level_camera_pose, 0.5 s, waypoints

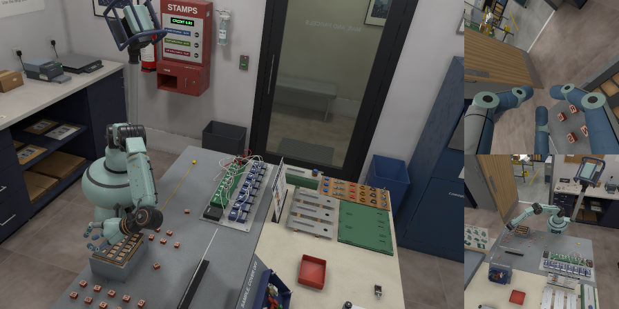R -430 952 896, -85 52 7, 52 85 -6, 26, tips 0 -21 146, 18 10 146, -18 11 146. Base. Camera 2023, 4 53 85, 100 -8 0
R392738474415552507552585494026t500500500i500500500m500500500 B500500500

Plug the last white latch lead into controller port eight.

R390738472413550504550587497026
